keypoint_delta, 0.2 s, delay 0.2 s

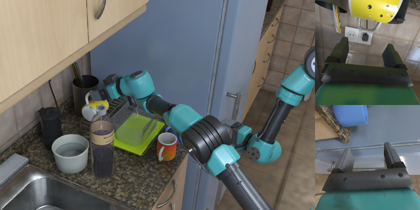R 318 986 1260, -72 10 69, -8 -100 6, 73. L -170 854 1310, -80 44 41, -45 2 -89, 83. Camera 1103, 3 57 82, 100 -5 0

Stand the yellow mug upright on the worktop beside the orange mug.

L477531522498499488489500493
